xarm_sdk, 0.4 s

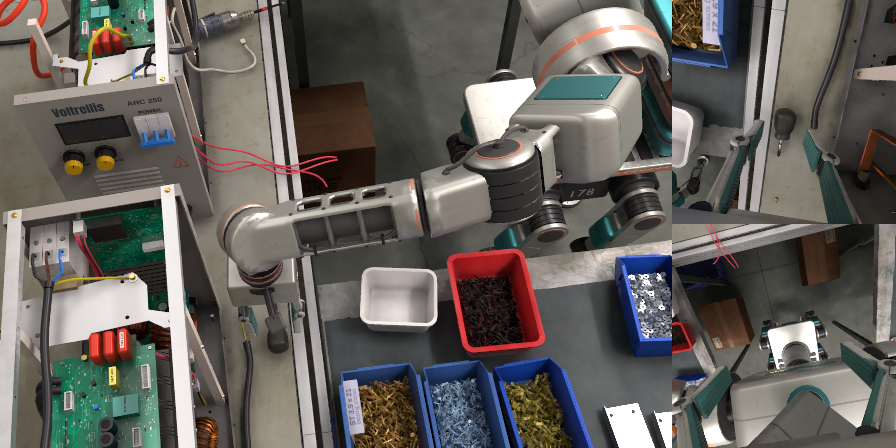R 367 21 440, -7 0 -100, 0 -100 0, 144. L 720 551 67, -1 0 -100, 100 -6 -1, 59. Camera 649 1131 1223, -4 -55 -84, -99 12 -4
right.set_servo_cartesian([367.4, 20.6, 439.9, 179.9, 4.1, 0.0])
right.set_gripper_position(849)
left.set_servo_cartesian([720.0, 550.6, 67.5, -179.6, -0.1, 86.6])
left.set_gripper_position(345)

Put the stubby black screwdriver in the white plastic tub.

right.set_servo_cartesian([367.9, 20.8, 439.5, 179.9, 4.1, 0.0])
left.set_servo_cartesian([720.4, 552.9, 25.9, -179.4, 0.0, 88.0])
left.set_gripper_position(328)
